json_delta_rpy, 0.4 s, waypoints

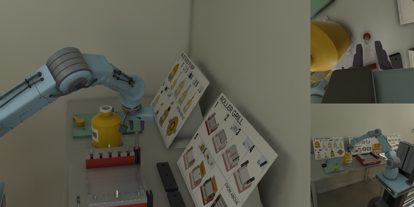R 346 -544 104, 35 -9 -93, -25 -97 0, 27. Base. Camera -1010 -370 784, 90 -17 -39, -18 -98 1

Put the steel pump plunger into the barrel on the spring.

{"arm": {"position": {"x": 4.0, "y": -3.1, "z": -34.7}, "rotation": {"roll": -0.1, "pitch": 0.0, "yaw": 0.0}}, "base": {"forward": -0.1, "left": 0.0, "turn_left": 0.0}}
